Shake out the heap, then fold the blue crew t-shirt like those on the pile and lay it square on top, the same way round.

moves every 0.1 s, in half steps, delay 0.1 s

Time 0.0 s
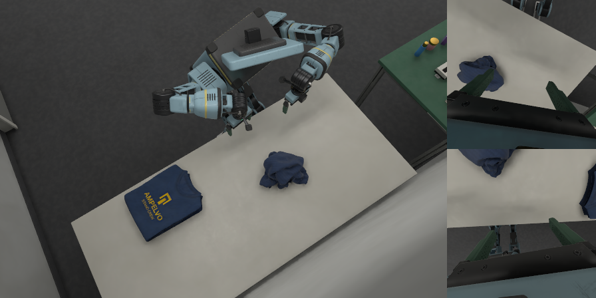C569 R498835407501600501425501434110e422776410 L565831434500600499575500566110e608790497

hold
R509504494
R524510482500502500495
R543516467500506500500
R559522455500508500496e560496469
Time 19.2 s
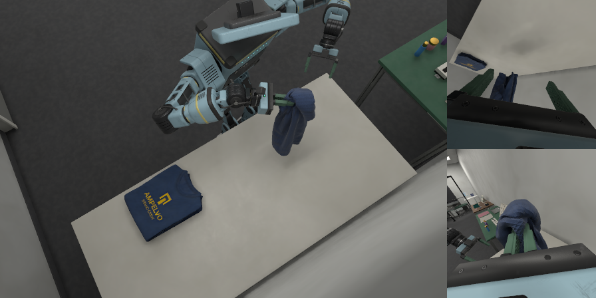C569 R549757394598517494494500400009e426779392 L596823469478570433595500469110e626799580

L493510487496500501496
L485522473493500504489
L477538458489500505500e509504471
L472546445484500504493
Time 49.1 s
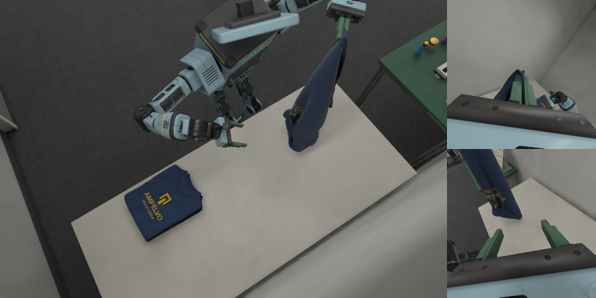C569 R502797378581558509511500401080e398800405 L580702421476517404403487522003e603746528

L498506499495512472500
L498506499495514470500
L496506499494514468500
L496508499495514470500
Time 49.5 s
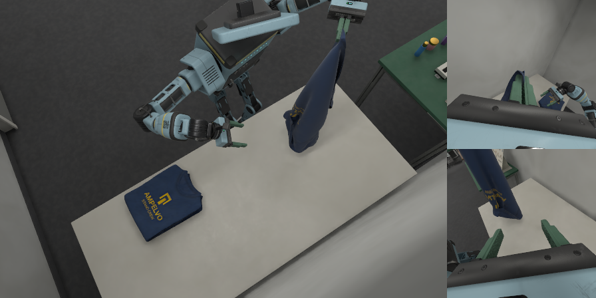C569 R502797378581558509511500401080e398800405 L580703420471519406405508531003e604748525

L496506499495514470500
L498506499494514468500
L498508499494514468500
L495508497495514470500
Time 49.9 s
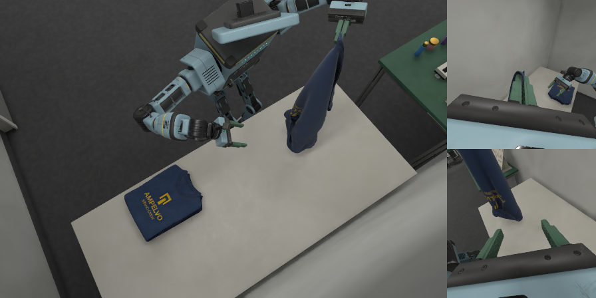C569 R502797378581558509511500401080e398800405 L579705420467523409414531540003e604749522

L495506497495514470500
L496508499494514468500
L496508499495514470500
L498508499495514470500
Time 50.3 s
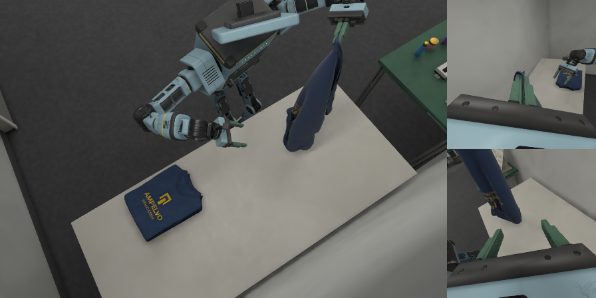C569 R502797378581558509511500401080e398800405 L578707419463528411428551547003e602749519

L498508499493514471500
L493506498491514471500
L493506498489516472500
L496508499489518472500
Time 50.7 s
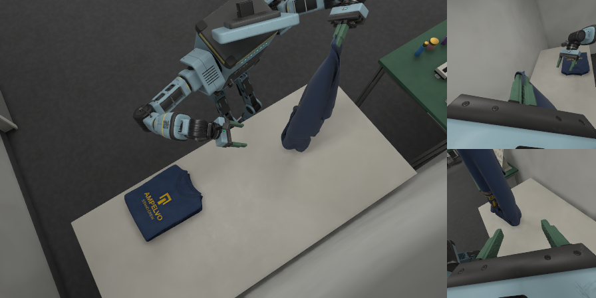C569 R502797378581558509511500401080e398800405 L577709419460532414447568550003e601750516

L496508499490518474500
L495508497490518474500
L493506498490516474500
L493508498491516473500
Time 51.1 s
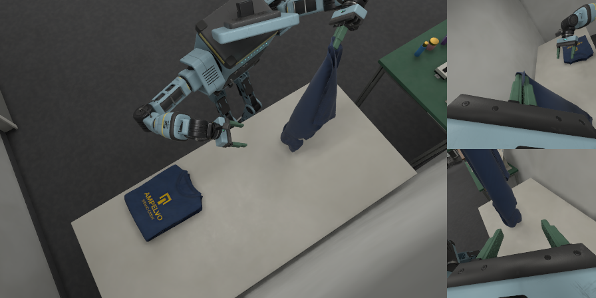C569 R502797378581558509511500401080e398800405 L576710418455534417469581550003e601751514

L493508498489518472500
L493510498489518472500
L495510497490516474500
L495508497490516474500
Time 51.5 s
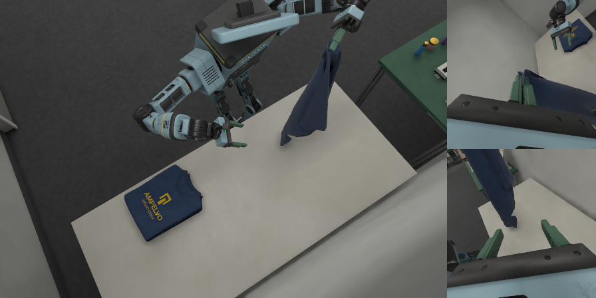C569 R502797378581558509511500401080e398800405 L575713418452537420493589546003e599752511

L493506498490518474500
L493506498492516475500
L495506497492512477500
L495506497494510483500
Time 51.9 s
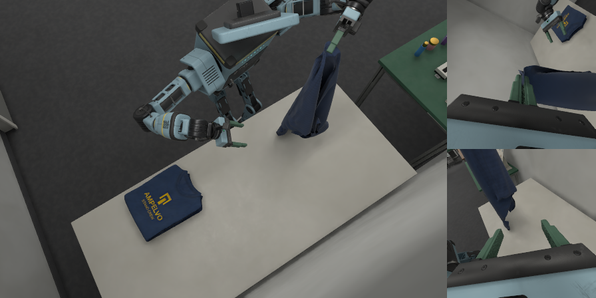C569 R502797378581558509511500401080e398800405 L574714417450541424516591539003e597751508

L498504499495508489500
hold
hold
hold
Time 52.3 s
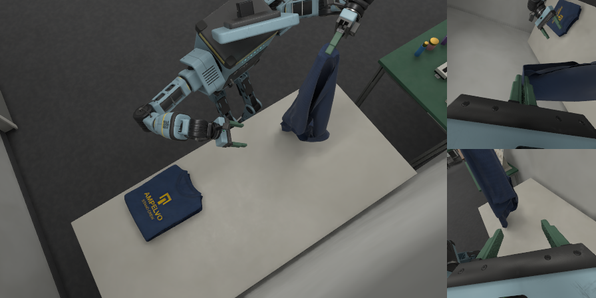C569 R502797378581558509511500401080e398800405 L573715417450543425524590535003e596751507

hold
hold
hold
hold
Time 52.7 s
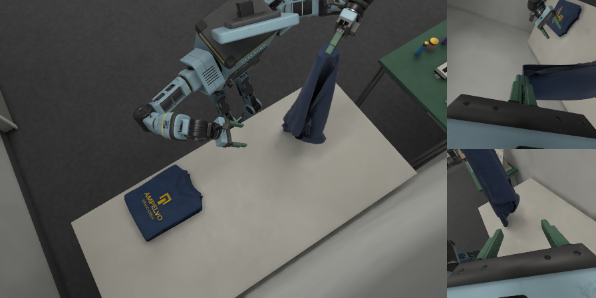C569 R502797378581558509511500401080e398800405 L573715417450543425524590535003e596751507

hold
hold
hold
hold
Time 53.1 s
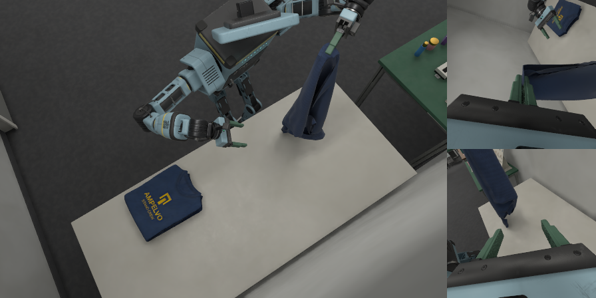C569 R502797378581558509511500401080e398800405 L573715417450543425524590535003e596751507

hold
hold
hold
hold
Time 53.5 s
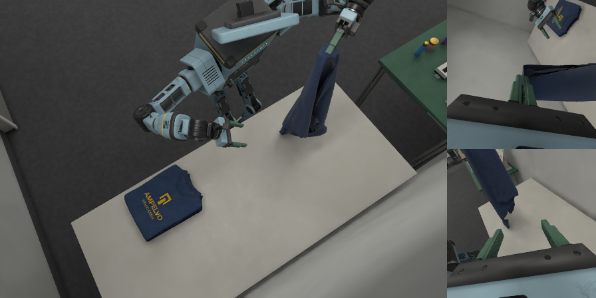C569 R502797378581558509511500401080e398800405 L573715417450543425524590535003e596751507

hold
hold
hold
hold
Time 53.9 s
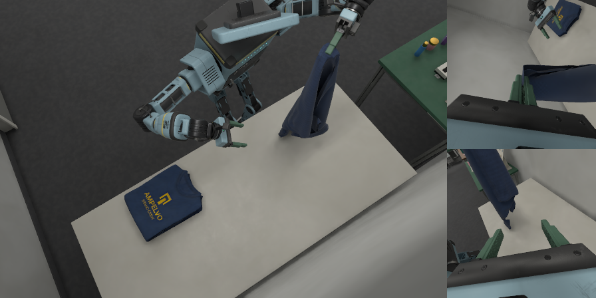C569 R502797378581558509511500401080e398800405 L573715417450543425524590535003e596751507

hold
hold
hold
hold
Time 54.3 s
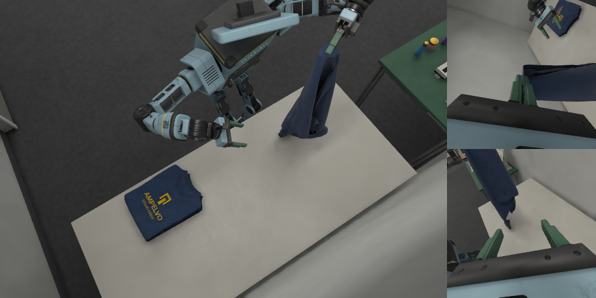C569 R502797378581558509511500401080e398800405 L573715417450543425524590535003e596751507

hold
hold
hold
hold
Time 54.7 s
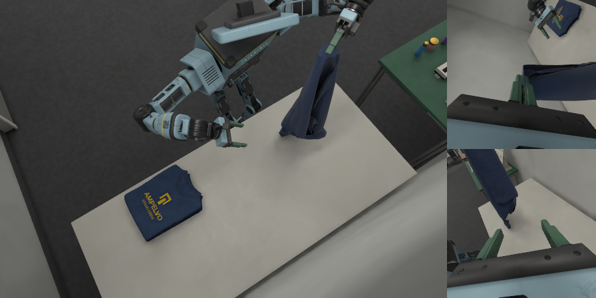C569 R502797378581558509511500401080e398800405 L573715417450543425524590535003e596751507

hold
hold
hold
hold
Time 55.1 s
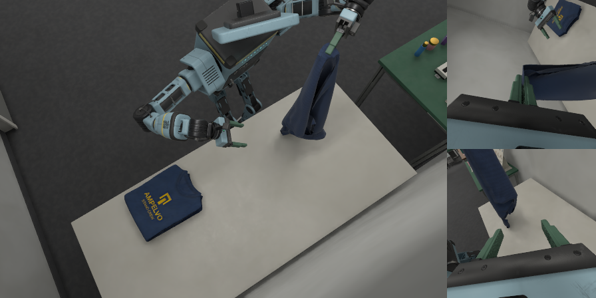C569 R502797378581558509511500401080e398800405 L573715417450543425524590535003e596751507

hold
hold
hold
hold
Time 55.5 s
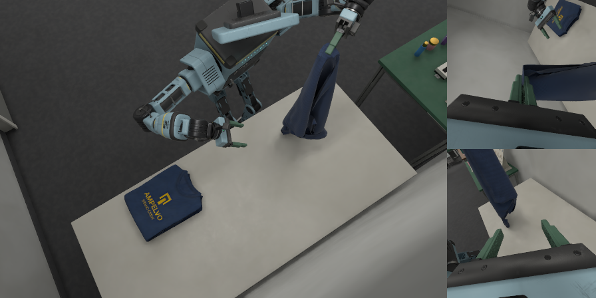C569 R502797378581558509511500401080e398800405 L573715417450543425524590535003e596751507

hold
hold
hold
hold
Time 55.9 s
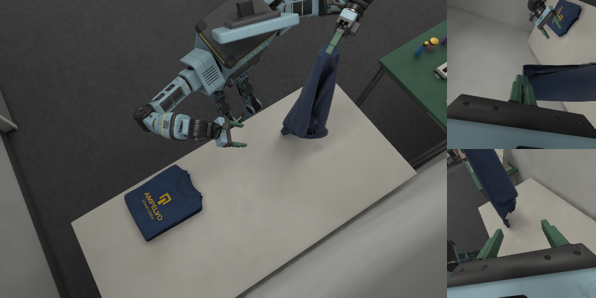C569 R502797378581558509511500401080e398800405 L573715417450543425524590535003e596751507

hold
hold
hold
hold
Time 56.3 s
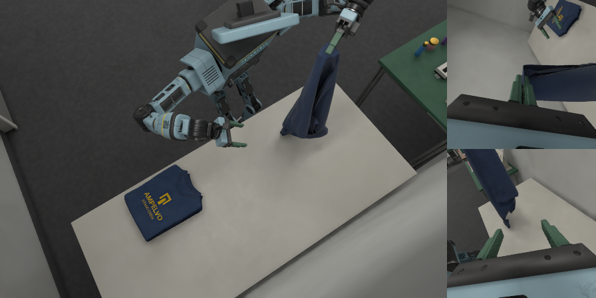C569 R502797378581558509511500401080e398800405 L573715417450543425524590535003e596751507

hold
hold
hold
hold
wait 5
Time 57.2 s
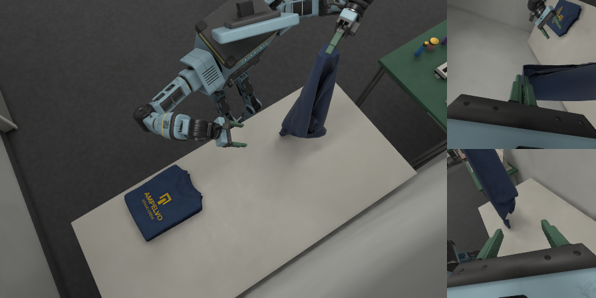C569 R502797378581558509511500401080e398800405 L573715417450543425524590535003e596751507

hold
hold
hold
hold
